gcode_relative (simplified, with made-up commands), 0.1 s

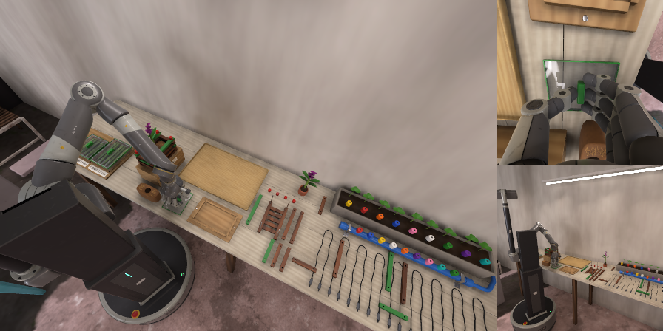R 5 -369 33, 1 0 -100, -41 91 0, 9, tips 0 -16 175, 30 13 177, 0 17 178, -30 13 177. Base. Camera -623 -224 1139, 40 -43 -81, -67 -74 6

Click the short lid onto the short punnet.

G91 G1 X0.0 Y0.0 Z0.0 A0.0 B0.0 C0.0 S0.0
